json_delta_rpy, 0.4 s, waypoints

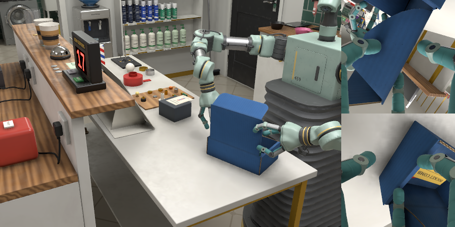R 482 -93 865, -10 28 -96, -37 88 29, 63, tips 0 -42 147, 30 19 146, -35 21 146. L 469 161 933, 34 -88 -34, 36 46 -81, 55, tips 0 37 146, 31 -16 145, -30 -17 145. Base. Camera 1263 981 1531, -43 -80 -42, -88 47 0

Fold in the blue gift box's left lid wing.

{"right": {"position": {"x": -2.1, "y": 0.4, "z": -10.7}, "rotation": {"roll": -1.1, "pitch": 0.6, "yaw": -0.1}, "grip": 0.46, "thumb": {"thumb_x": 0.0, "thumb_y": 0.4, "thumb_z": 0.0}, "index": {"index_x": 2.3, "index_y": -0.2, "index_z": 0.8}, "middle": {"middle_x": -2.9, "middle_y": 0.1, "middle_z": 2.0}}, "left": {"position": {"x": 11.7, "y": -32.7, "z": 1.1}, "rotation": {"roll": -0.3, "pitch": -0.1, "yaw": 0.1}, "grip": 0.12, "thumb": {"thumb_x": 0.0, "thumb_y": -15.1, "thumb_z": -3.4}, "index": {"index_x": -18.6, "index_y": 8.6, "index_z": -5.1}, "middle": {"middle_x": 17.2, "middle_y": 9.5, "middle_z": -4.9}}, "base": {"forward": 0.0, "left": -0.2, "turn_left": 0.0}}
